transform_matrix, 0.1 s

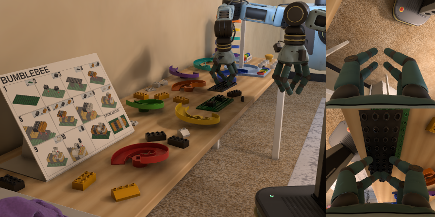R 399 -80 105, -9 -13 -99, 81 -59 0, 34, tips 19 -25 131, 19 26 132, -19 7 126, -19 -6 126. L 308 392 190, -1 0 -100, -97 -26 1, 13, tips 18 15 131, 19 -14 131, -19 -14 131, -19 14 131. Base. Camera 774 1525 492, -7 -95 -30, -100 7 0
right matrix: 0.578 0.810 -0.094 0.399 0.800 -0.586 -0.129 -0.080 -0.159 -0.001 -0.987 0.105; gripper: 0.034; thumb: 0.019 -0.025 0.131; index: 0.019 0.026 0.132; middle: -0.019 0.007 0.126; ring: -0.019 -0.006 0.126
left matrix: 0.259 -0.966 -0.009 0.308 -0.966 -0.259 0.003 0.392 -0.005 0.008 -1.000 0.190; gripper: 0.013; thumb: 0.018 0.015 0.131; index: 0.019 -0.014 0.131; middle: -0.019 -0.014 0.131; ring: -0.019 0.014 0.131
base: 0.000 0.000 0.000

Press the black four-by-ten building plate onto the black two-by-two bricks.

right matrix: 0.551 0.830 -0.082 0.403 0.821 -0.557 -0.125 -0.075 -0.149 0.002 -0.989 0.079; gripper: 0.020; thumb: 0.019 -0.010 0.126; index: 0.019 0.002 0.123; middle: -0.019 0.003 0.124; ring: -0.019 -0.002 0.124
left matrix: 0.259 -0.966 -0.010 0.308 -0.966 -0.259 0.004 0.391 -0.006 0.008 -1.000 0.190; thumb: 0.018 0.015 0.132; index: 0.019 -0.014 0.130; ring: -0.019 0.015 0.132
